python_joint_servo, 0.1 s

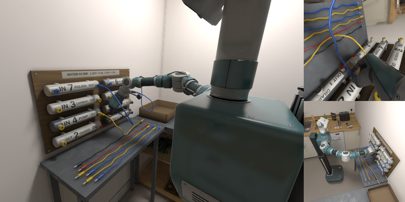R joints 101 39 -110 61 118 -51 -104, 738 -234 185, 64 -23 -74, -14 91 -40, 1, tips 16 35 124, 17 57 125, 6 44 64, -10 41 57, -22 40 52. Torso joints 693. Base. Camera 10 314 505, 58 -77 -27, -79 -61 5
arm.servo_j([1.759, 0.683, -1.922, 1.072, 2.062, -0.895, -1.811])
arm.gripper.move(0.001)
arm.move_thumb(0.016, 0.035, 0.124)
arm.move_index(0.017, 0.057, 0.125)
arm.move_middle(0.006, 0.044, 0.064)
arm.move_ring(-0.010, 0.041, 0.057)
arm.move_little(-0.022, 0.040, 0.052)
torso.move(0.693)
base.move(0.000, 0.000, 0.000)

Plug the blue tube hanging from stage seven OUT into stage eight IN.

arm.servo_j([1.752, 0.670, -1.916, 1.052, 2.066, -0.898, -1.819])
arm.gripper.move(0.000)
arm.move_thumb(0.017, 0.055, 0.116)
arm.move_index(0.020, 0.037, 0.116)
arm.move_middle(0.006, 0.044, 0.063)
arm.move_ring(-0.010, 0.042, 0.056)
arm.move_little(-0.021, 0.041, 0.052)
base.move(0.000, 0.000, -0.001)
